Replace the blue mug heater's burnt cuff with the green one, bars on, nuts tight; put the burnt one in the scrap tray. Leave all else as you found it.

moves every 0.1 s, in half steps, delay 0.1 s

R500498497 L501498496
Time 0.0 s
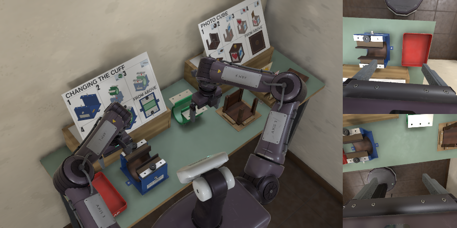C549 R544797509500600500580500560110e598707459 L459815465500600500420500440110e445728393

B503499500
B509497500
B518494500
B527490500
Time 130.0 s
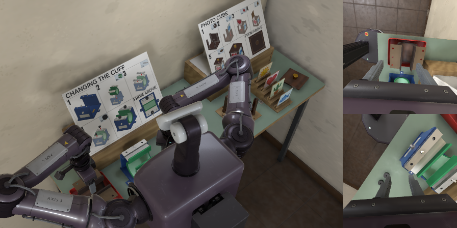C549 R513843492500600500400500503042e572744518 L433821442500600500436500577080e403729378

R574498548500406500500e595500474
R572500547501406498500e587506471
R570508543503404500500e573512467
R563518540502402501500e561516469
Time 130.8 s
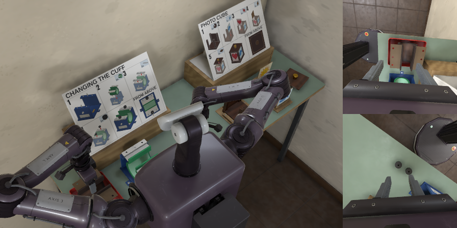C549 R539853510500600500489500401042e605750506 L433821442500600500436500577080e403729378

R503580500502408501500e476528512
R500572497502420501500
R500552497502440501500
R501532498500462500500
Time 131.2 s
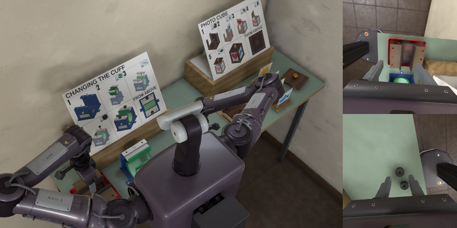C549 R540870510500600500552500415042e601757509 L433821442500600500436500577080e403729378

R500514497500480500500
hold
hold
hold
hold
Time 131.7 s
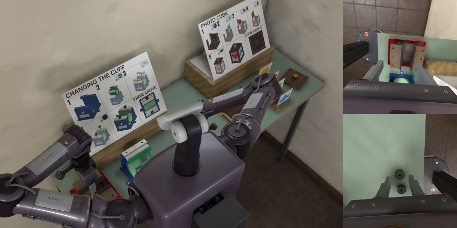C549 R540873510500600500563500422042e599758510 L433821442500600500436500577080e403729378

hold
R500498497
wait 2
R500508497
R500518497
R501532498
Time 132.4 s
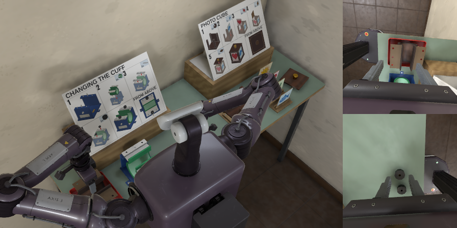C549 R540874510500600500563500422042e599758510 L433821442500600500436500577080e403729378

R501540498e486526505
R500534497
R501522498
R501508498
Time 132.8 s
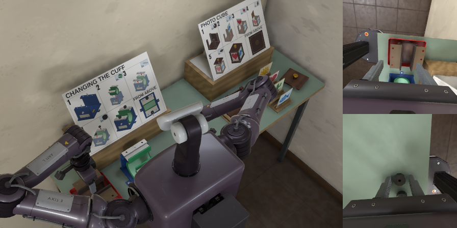C549 R540882510500600500563500422042e596763511 L433821442500600500436500577080e403729378

hold
hold
R500498500500500500479
hold
hold
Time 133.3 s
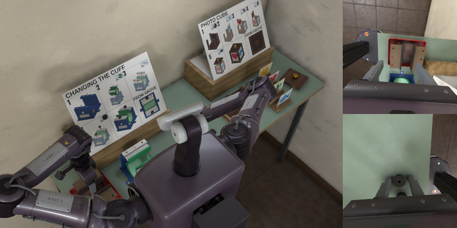C549 R540882510500600500563500422042e596763511 L433821442500600500436500577080e403729378

hold
hold
hold
hold
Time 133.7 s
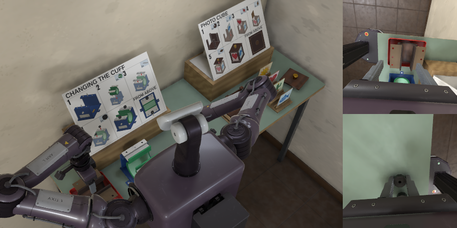C549 R540882510500600500563500422028e596763511 L433821442500600500436500577080e403729378

R501500498502500501492
hold
hold
hold
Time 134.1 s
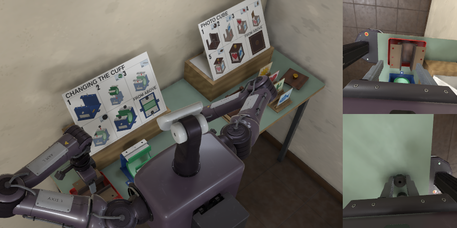C549 R540882510500600500563501422028e596763511 L433821442500600500436500577080e403729378

hold
R502488497
R502474497
R498452499500496500500
R500434497498490499500
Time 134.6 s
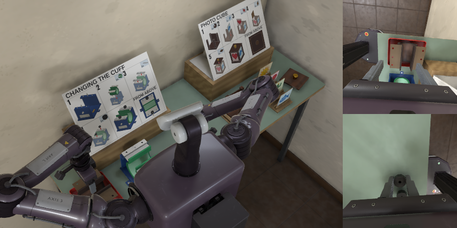C549 R540879510500600500563500422028e598762510 L433821442500600500436500577080e403729378

R501414498500484500500
R497402498500480500500
R486404495498476499500
R471412495500474497500
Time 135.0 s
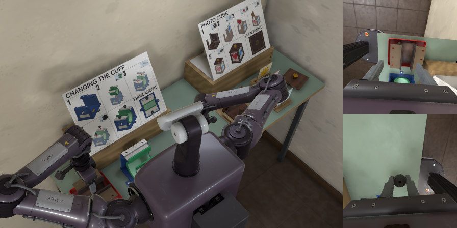C549 R539859510499600500573501431028e605756506 L433821442500600500436500577080e403729378

R448432496501474498500
R429452494500474500500e432478536
R413474492498474499500e406478544
R402488491500474500500
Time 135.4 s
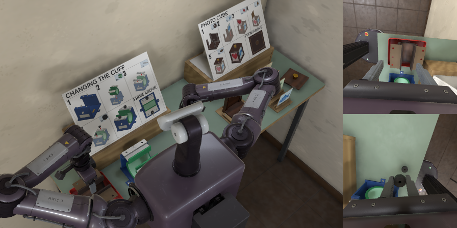C549 R527846510500600500585500447028e598752511 L433821442500600500436500577080e403729378

R397496490502476501500
R398498488500478500500
R400498489500478500500
R398498488500478503500e394486505
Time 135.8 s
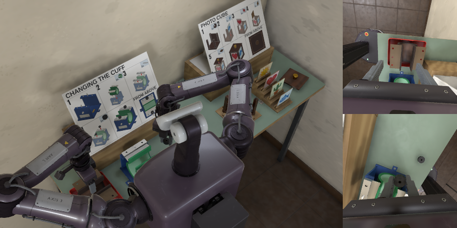C549 R504845508501600500593499464028e574750518 L433821442500600500436500577080e403729378

R399498491500476503500e391476495
R403496492502478501500e394486487
R412496491502480501500
R428500493499482502500
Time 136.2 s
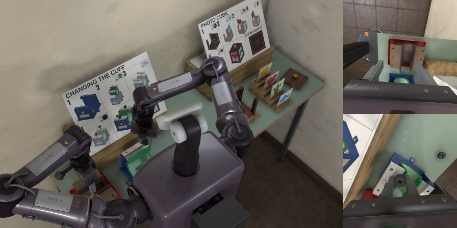C549 R481845506500600500598500480028e551747517 L433821442500600500436500577080e403729378

R451498495499488502500
R472498497502494501500e462492487
R490498497e479492491
Re491494496
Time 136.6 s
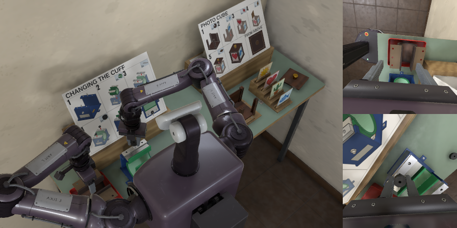C549 R471845505500600500599500488028e539746514 L433821441500600500436500577080e403729378

hold
hold
hold
hold
R504500501
